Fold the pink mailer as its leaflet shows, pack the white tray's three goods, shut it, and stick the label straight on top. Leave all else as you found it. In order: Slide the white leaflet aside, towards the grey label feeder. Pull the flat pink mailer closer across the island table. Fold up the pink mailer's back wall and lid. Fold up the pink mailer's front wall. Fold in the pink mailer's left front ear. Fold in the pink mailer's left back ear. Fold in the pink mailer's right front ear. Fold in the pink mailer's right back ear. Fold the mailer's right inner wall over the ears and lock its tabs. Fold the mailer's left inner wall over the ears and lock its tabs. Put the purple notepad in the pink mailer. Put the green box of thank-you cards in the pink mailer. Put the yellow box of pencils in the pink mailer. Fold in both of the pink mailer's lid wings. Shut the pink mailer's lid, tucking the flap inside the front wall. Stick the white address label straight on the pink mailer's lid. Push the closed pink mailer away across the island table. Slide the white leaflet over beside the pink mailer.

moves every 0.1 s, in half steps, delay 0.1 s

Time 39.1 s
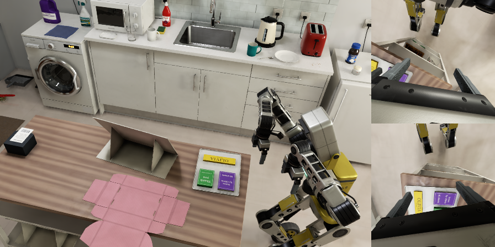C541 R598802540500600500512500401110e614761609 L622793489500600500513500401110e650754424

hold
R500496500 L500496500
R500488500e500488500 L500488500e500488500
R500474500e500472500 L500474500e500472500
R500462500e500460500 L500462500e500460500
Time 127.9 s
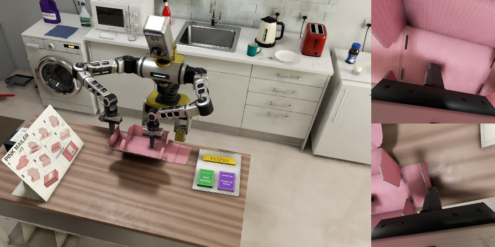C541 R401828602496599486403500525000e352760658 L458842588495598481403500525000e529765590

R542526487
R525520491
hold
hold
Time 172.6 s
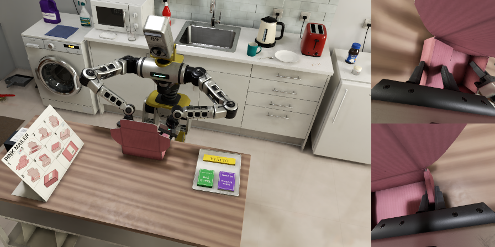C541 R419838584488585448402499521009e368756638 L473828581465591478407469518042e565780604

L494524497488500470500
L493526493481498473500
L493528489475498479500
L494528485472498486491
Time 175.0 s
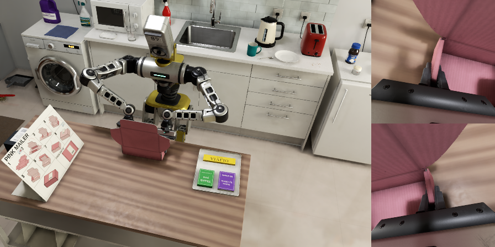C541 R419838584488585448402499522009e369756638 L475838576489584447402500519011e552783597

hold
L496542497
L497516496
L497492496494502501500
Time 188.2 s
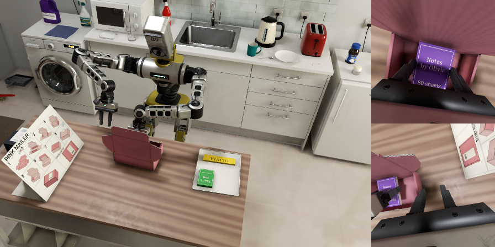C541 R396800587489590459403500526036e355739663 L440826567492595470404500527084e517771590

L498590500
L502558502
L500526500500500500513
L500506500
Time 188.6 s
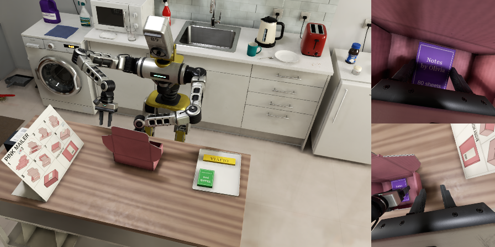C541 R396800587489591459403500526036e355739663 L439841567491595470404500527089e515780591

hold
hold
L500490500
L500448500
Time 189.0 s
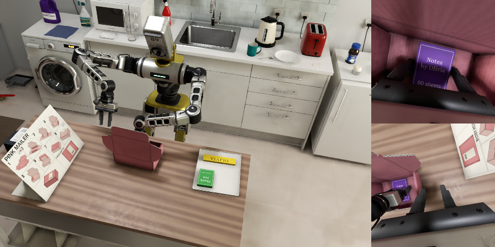C541 R396800587489591459403500526036e355739663 L440841567492595470404500527097e515780592

L502404498e507444493
L510398497
R500500500 L523416497
L537440495
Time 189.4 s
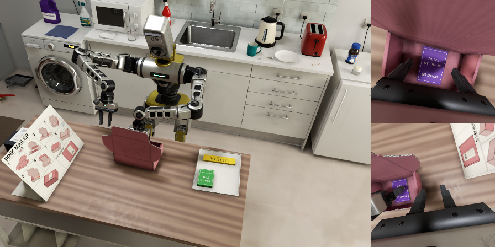C541 R396800587489590459403500526036e355739663 L441824567491595470404500527097e517771590

L552458491500498500500
L580474486
L607484482500498500500
L622488480500496500500
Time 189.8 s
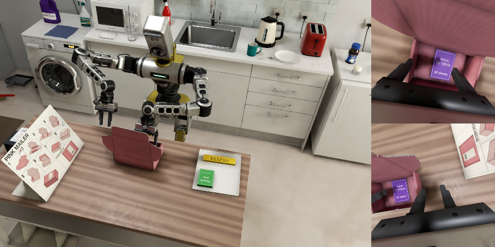C541 R395800587489591459403500526036e355739663 L455815564491595470403500526097e528767590

L626490478
L626492476502496498500
L624494474
L620496465500496498500
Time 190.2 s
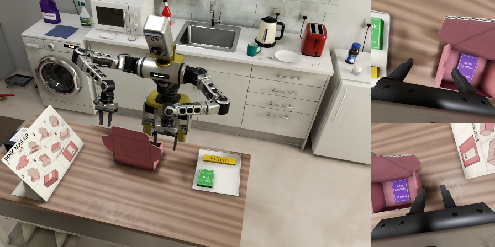C541 R396800587489591459403500526036e355739663 L482813560492595470403499524097e552767596

L615498455
L611502442500496500500
L608504431500494500500e544498530
L604506427500494500500e529498522
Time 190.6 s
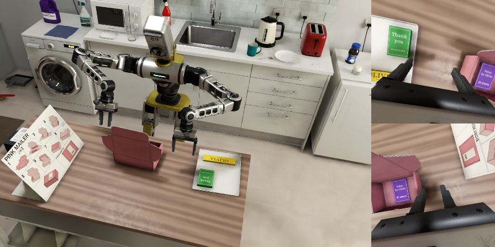C541 R396800587489590459403500526036e355739663 L506813549493595470402500521097e568768605

L604506427500494500500e520502515
L605508425500494498500e511504508
L598506430e504502503
L560502455498498500500
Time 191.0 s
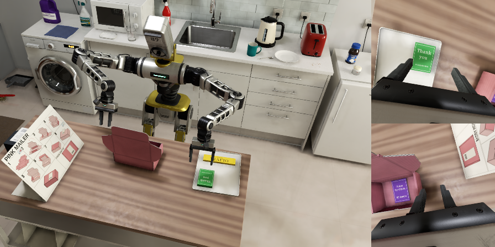C541 R396800587489591459403500526036e355739663 L528814533494595470401500517097e573768608

L520500484498498500500
hold
L498500502
hold
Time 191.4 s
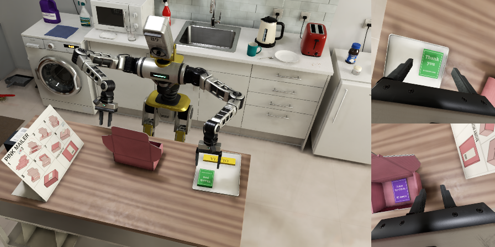C541 R396800587489590459403500526036e355739663 L534815530495595470401500516097e573768608

hold
hold
L500540500500500500496
L500578500
L502598500
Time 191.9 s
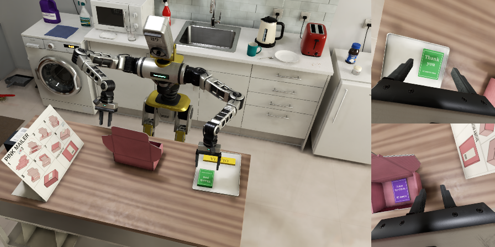C541 R396800587489590459403500526036e355739663 L534820530495595470401500516093e573769609

L500590498
L500576500
L500556500
L500534502
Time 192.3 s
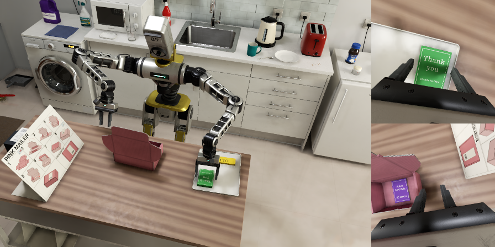C541 R396800587489591459403500526036e355739663 L534838530495595470401500516093e572775608

L498516500
hold
L500500500
L502500500500500500480
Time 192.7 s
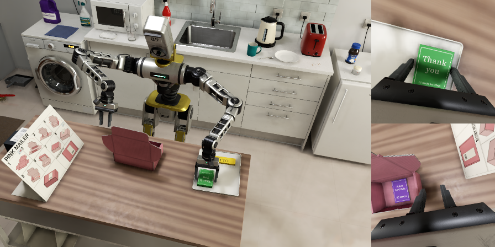C541 R396800587489591459403500526036e355739663 L533841530495595469401500516093e572777608

hold
L500500500
hold
hold
L500500500500500500494
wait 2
L498452502
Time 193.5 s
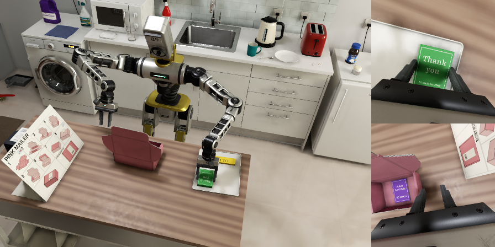C541 R396800587489591459403500526036e355739663 L534841530495595469401500516078e572777608

L496408503
L489408511500502500500e508466503
L477438519e506472503
L455460536500504500500
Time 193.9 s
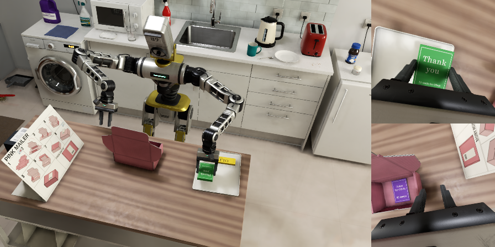C541 R396799587489590459403500526036e355738663 L532827531495595469401500517078e573772609

L432468556500508500500
L414470569500510500500
L405474576502510500500
L398478573502508500500
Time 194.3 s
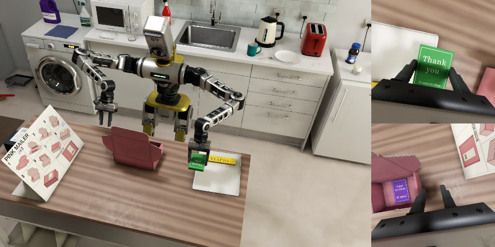C541 R396800587489591459403500526036e355739663 L520820542493595469402500521078e574769610

L393482565500506500500
L384488551500506500500e443492456
L378494540e424492450
L375498532e412494450
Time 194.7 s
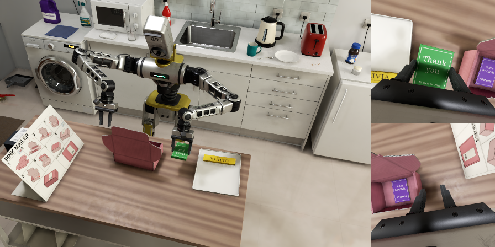C541 R396800587489590459403500526036e355739663 L497816555492595470404500526078e566768603

L373500528
L372502524
L372502524
L374504524
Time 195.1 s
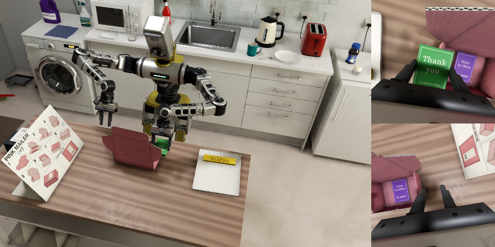C541 R396800587489591459403500526036e355739663 L470816561492595470404501527078e544767593

L380504523
L407512518
L438526512
L463548505
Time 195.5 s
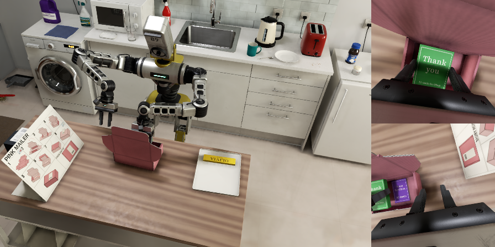C541 R395800587489591459403500526036e355739663 L445817566493595470404501527078e521768590

L477566503
L490580503
L498578500
L500554500
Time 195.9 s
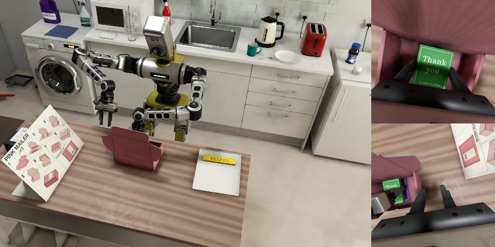C541 R396800587489591459403500526036e355739663 L439831567492595470404500527078e515775591

L500524500500500500514
L500506500
hold
hold
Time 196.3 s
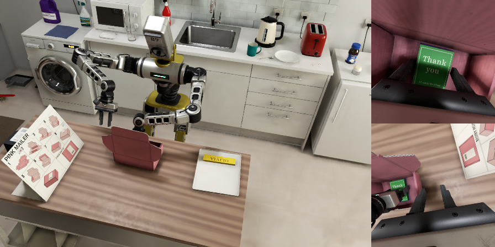C541 R396800587489591459403500526036e355739663 L439838567492595470404500527092e515778591

L500492500
L502446500
L504402499500502502500e511446493
L514402498500504500497
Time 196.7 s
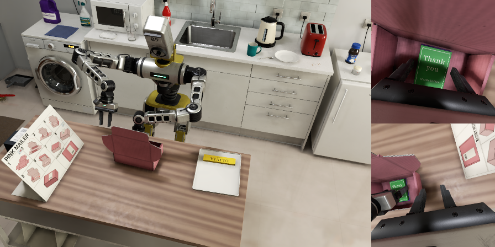C541 R396800587489591459403500526036e355739663 L440830567492595470404500527092e515776591

L527430495500508500500
L552456491500516500500
L578470486500524500489
L605480482502532500500
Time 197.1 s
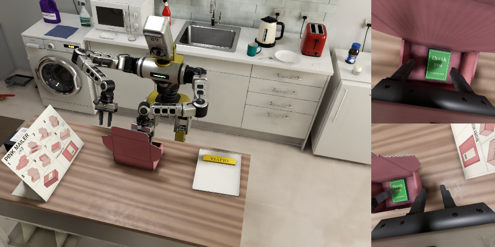C541 R395800587489591459403500526036e355739663 L448817566489595471407500536078e523768590

L622488480502538500492
L630492479500540498500
L630492479500540498495
L629492483500542500500
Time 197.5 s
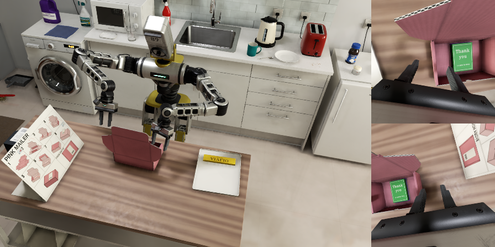C541 R396800587489591459403500526036e355739663 L474814561481595475420500560065e549768595

L633494487500544500500
L633498497500550500500
L632500507500554498500
L631504515500556498500
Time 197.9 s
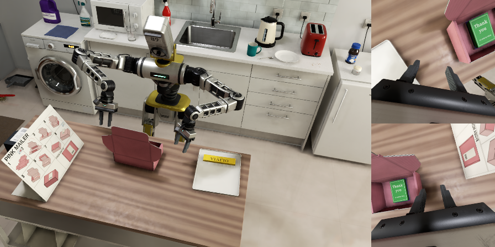C541 R396800587489591459403500526036e355739663 L502813560474595483445500583065e573769608

L633506519500558500497
L633506519500560500500
L633506519500560498500
L634508522500560498500
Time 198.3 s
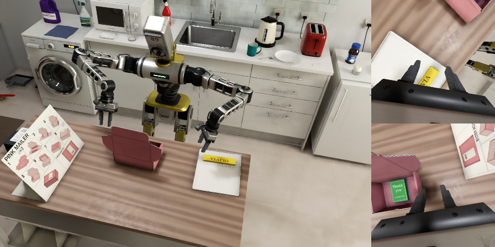C541 R396800587489591459403500526036e355739663 L530814564469595495484500599062e587769624

L624506520500556500500
L579502514500536500500
L528502506
hold
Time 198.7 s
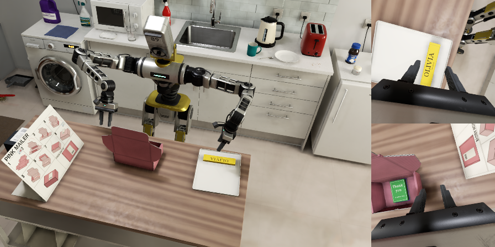C541 R396800587489590459403500526036e355739663 L551815567468595505516500599062e591768633

hold
hold
hold
hold
L504538497
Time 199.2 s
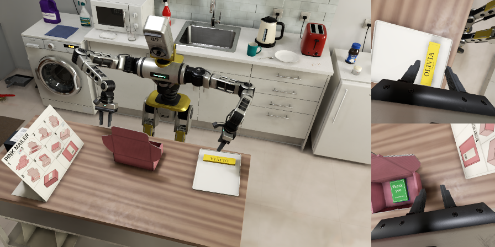C541 R396800587489591459403500526036e355739663 L551815567469595505516500599062e591769633

L509578495500502500500
L509596495
L506592497
L502576498
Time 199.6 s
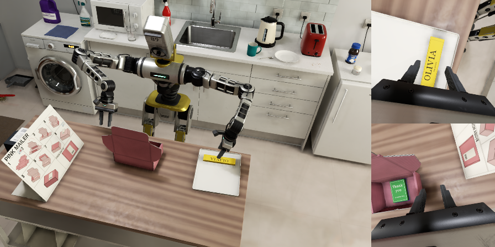C541 R396800587489591459403500526036e355739663 L553830566469595506517500599062e591770632

L500556500
L500532500e501496496
L500516500e498494498
L500504498
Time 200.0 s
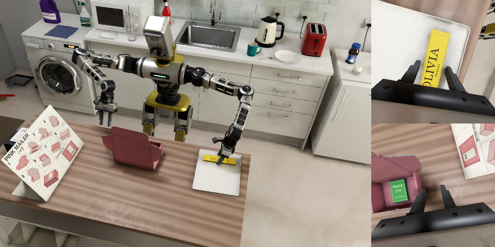C541 R396800587489591459403500526036e355739663 L553841566469595505517500599062e590772631

hold
hold
L500500500500500500476
hold
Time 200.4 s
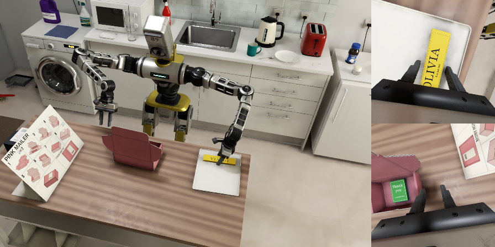C541 R396800587489591459403500526036e355739663 L553841566469595505517500599062e590772630

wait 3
L500500500500500500494
hold
hold
L498450500
L494406499
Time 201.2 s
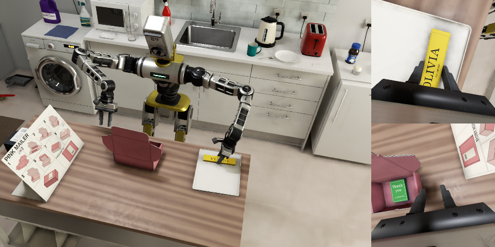C541 R396800587489591459403500526036e355739663 L553841566469595505517500599043e590772630

L482408498
L465440493500502500500
L432462483500504500500
L400472479500506500500
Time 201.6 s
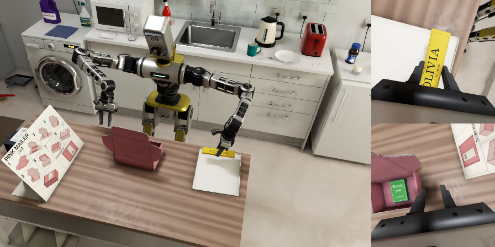C541 R396800587489590459403500526036e355739663 L549825566469595505517500599043e590769631

L378474474500508500500
L370476473500508500500
L366478474500508500500e435494423
L366482478500508500500
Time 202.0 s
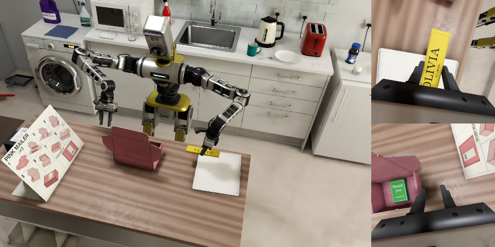C541 R396800587489591459403500526036e355739663 L525819560470595507522500598043e581771617

L368484489500506502500
L369490503500504502500
L370496519
L369500533
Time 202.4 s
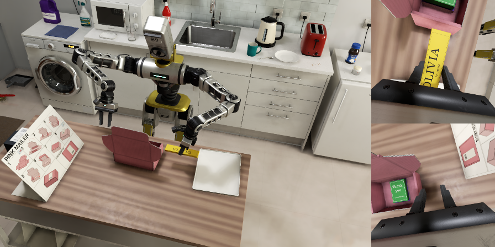C541 R396800587489590459403500526036e355739663 L497816558470595509527500596043e565770603

L368500539
L368502539
L368502537
L370502535e402490475
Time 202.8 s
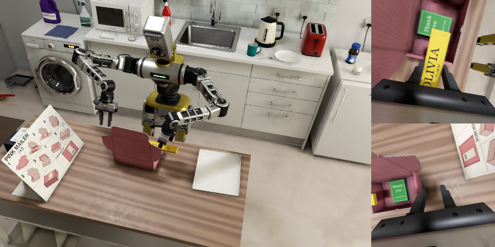C541 R396800587489590459403500526036e355739663 L468816565470595509527500596043e548770594

L385506533e409494484
L406512528
L437530520
L464546509
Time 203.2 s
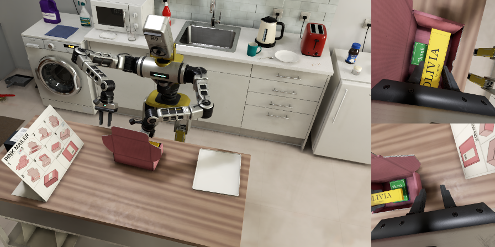C541 R395799587489590459403500526036e355738663 L444817573470595509527500596043e528769590

L485566504
L496576501
L500556500
L500526498500500500514
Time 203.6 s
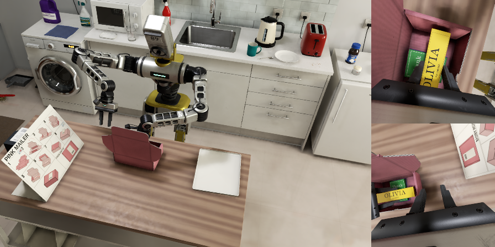C541 R396800587489591459403500526036e355738663 L439831574470595509527500596043e524776591

hold
hold
hold
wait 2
R503494492506478503500 L503446506
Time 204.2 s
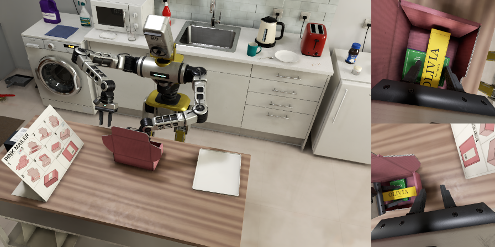C541 R396800587489590459403500526036e355738663 L439834574470595509527500596057e524778591

R506488487511456506500 L505396509500500500497
R506484485513446506500 L513390506498500498500
R506484485513444506500 L526416499499502494495
R506486485515444506500 L552426485500502488500
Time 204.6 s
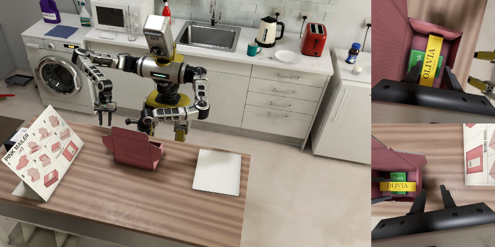C541 R396798585496593463400496501036e355739662 L440818575471595508527500596054e526770590

R506486485515444506500 L578426474500502482492
R506484485514444504500 L595422468499502478500
R506484485514444504500 L599422467499502478496
R506486485513444506500 L587432465501502480500
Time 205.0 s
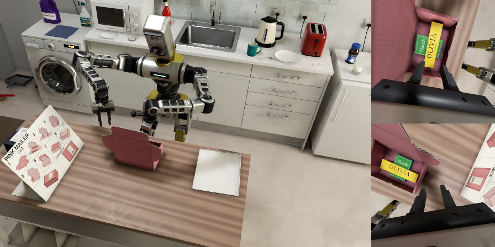C541 R398794581506596474409495460036e357740657 L455802570482598507528498596041e532760591

R506486483513444506500e527496465 L568448460500502484500
R505486480513444506500 L539466447500500488500
R505486480513446506500 L517478434
R505486478511448506500 L500488421
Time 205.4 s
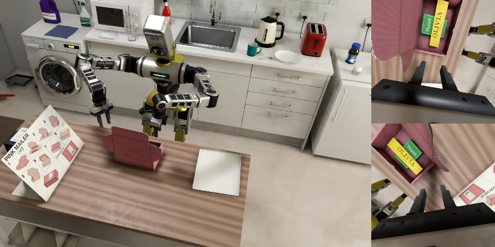C541 R399791578510599488433498426036e363740650 L470790562493600507528495596037e534753592

R505486474511452506500 L493496412
R503490460509458505500 L494506425
R504492438508466503500 L495520449
R504504438506478503500 L495544473
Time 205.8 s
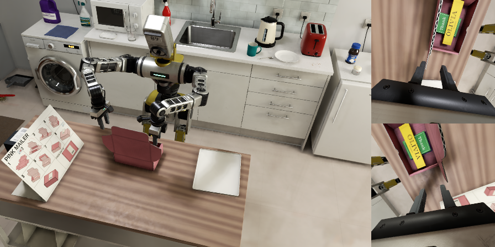C541 R400788572509600500462503407036e372741640 L469788545494600508528494596037e520751592

R504520456 L495568491
R503544476 L496560501
R503566490498500500464 L498528502498500500463
R504558499
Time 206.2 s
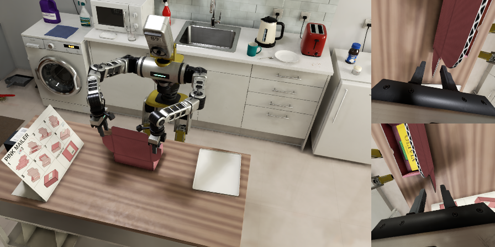C541 R401792562508600503472506404036e383745631 L469800542494600508528494596037e519757591

R500528500 L500500500
hold
hold
hold
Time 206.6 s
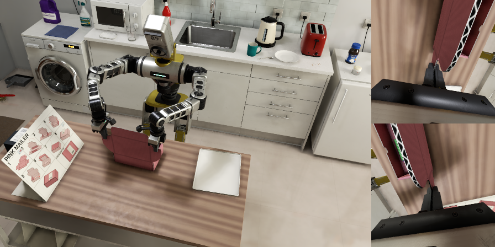C541 R401799562508600502472505404002e382748630 L468800542494600506528496596002e520757591

R505510507500524502500 L501500506500478498500
R508510513500546502500 L500500514500454498500
R510510517500556502500e480484517 L500500518498446498500
R512510516500556502500 L499500520498446500500
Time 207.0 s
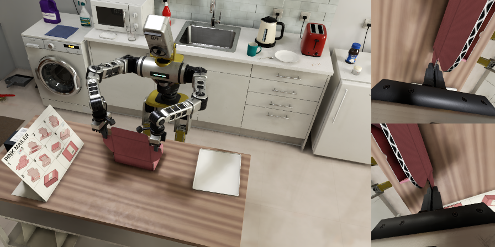C541 R402799563507600501457504410002e379747632 L469800543494600505512496599002e523757591

R514510516498556502500 L497500520498444500500
R514510514498558502500 L495500520498444500500
R517512512498558502500 L493500519498444500500
R517512512496558501500 L492500517498444502500
